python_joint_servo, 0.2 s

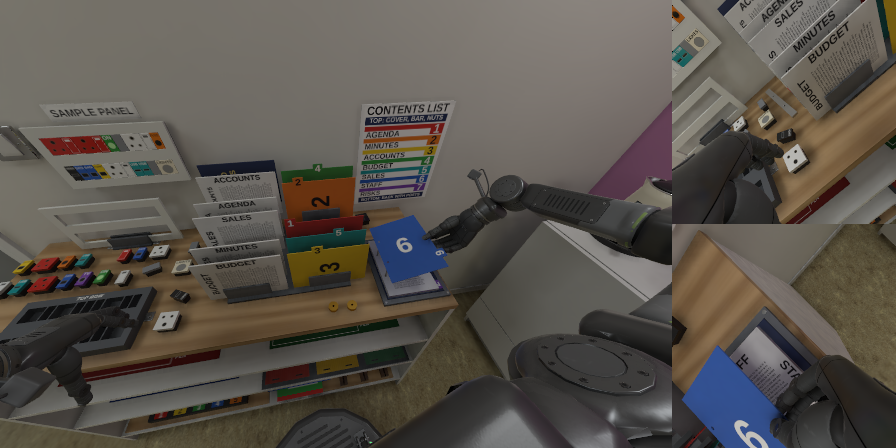R joints 50 95 -66 92 126 -61 81, 374 -459 121, 25 89 -37, 12 -41 -90, 0, tips 16 42 123, 21 54 125, 4 51 124, -12 48 121, -27 49 108. L joints 71 84 -75 137 63 -58 40, 359 267 144, 0 0 -100, -94 34 0, 96, tips 15 12 123, 21 -106 124, 4 -106 125, -13 -107 122, -28 -104 102. Torso joints 331. Base. Camera 74 -36 580, 67 -31 -67, -41 -91 1
right.servo_j([0.875, 1.657, -1.159, 1.598, 2.200, -1.070, 1.414])
right.gripper.move(0.000)
right.move_thumb(0.016, 0.042, 0.123)
right.move_index(0.021, 0.054, 0.125)
right.move_middle(0.004, 0.051, 0.124)
right.move_ring(-0.012, 0.048, 0.121)
right.move_little(-0.027, 0.049, 0.108)
left.servo_j([1.240, 1.463, -1.304, 2.388, 1.094, -1.015, 0.692])
left.gripper.move(0.096)
left.move_thumb(0.015, 0.012, 0.123)
left.move_index(0.021, -0.106, 0.124)
left.move_middle(0.004, -0.106, 0.125)
left.move_ring(-0.013, -0.107, 0.122)
left.move_little(-0.028, -0.104, 0.102)
torso.move(0.331)
base.move(0.000, 0.000, 0.000)

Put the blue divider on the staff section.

right.servo_j([0.872, 1.656, -1.161, 1.598, 2.203, -1.065, 1.411])
right.move_thumb(0.016, 0.075, 0.104)
right.move_index(0.019, 0.030, 0.112)
right.move_middle(0.005, 0.041, 0.119)
right.move_ring(-0.011, 0.045, 0.120)
right.move_little(-0.026, 0.049, 0.108)
